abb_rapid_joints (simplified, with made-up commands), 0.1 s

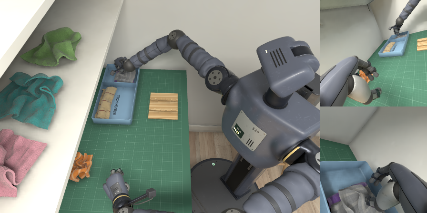R joints 42 93 -83 70 36 -49 105, 291 -858 845, -7 -32 -94, 7 -95 32, 30, tips 15 24 124, 23 69 126, 7 70 126, -10 41 66, -21 39 60. L joints 94 3 -120 49 1 52 105, 585 -133 966, -23 -39 -89, -11 92 -38, 24, tips 14 -27 124, 24 -66 125, 7 -66 125, -10 -40 66, -22 -40 59. Torso joints 677. Base. Camera 630 231 1840, -32 -54 -78, -86 51 0
T_ROB_R: MoveAbsJ [42.5,93.4,-83.3,69.9,35.7,-48.8,105.4], v10, fine, tool0;
T_ROB_R: g_MoveTo 30.4;
T_ROB_R: Set_thumb [15.3,24.2,124.4];
T_ROB_R: Set_index [23.4,69.5,125.6];
T_ROB_R: Set_middle [6.6,69.7,125.5];
T_ROB_R: Set_ring [-9.6,40.7,65.8];
T_ROB_R: Set_little [-21.4,39.1,60.0];
T_ROB_L: MoveAbsJ [94.0,2.5,-119.7,49.1,0.9,51.8,105.0], v10, fine, tool0;
T_ROB_L: g_MoveTo 24.1;
T_ROB_L: Set_thumb [14.4,-27.1,124.1];
T_ROB_L: Set_index [24.0,-66.5,125.1];
T_ROB_L: Set_middle [6.5,-66.0,125.2];
T_ROB_L: Set_ring [-9.9,-40.0,65.7];
T_ROB_L: Set_little [-21.8,-39.5,59.1];
Set_torso [676.8];
Set_base [0.0,0.0,0.0];

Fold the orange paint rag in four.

T_ROB_R: MoveAbsJ [41.8,95.9,-83.9,72.1,35.2,-43.8,104.1], v100, fine, tool0;
T_ROB_R: g_MoveTo 29.9;
T_ROB_R: Set_thumb [15.2,24.3,124.4];
T_ROB_R: Set_index [23.5,69.7,125.6];
T_ROB_R: Set_middle [6.6,69.2,125.6];
T_ROB_R: Set_ring [-9.6,40.8,65.4];
T_ROB_R: Set_little [-21.0,39.9,59.6];
T_ROB_L: MoveAbsJ [94.0,2.6,-119.7,49.2,0.9,51.7,105.0], v10, fine, tool0;
T_ROB_L: g_MoveTo 24.3;
T_ROB_L: Set_thumb [14.7,-27.9,124.1];
T_ROB_L: Set_little [-21.3,-39.7,58.5];
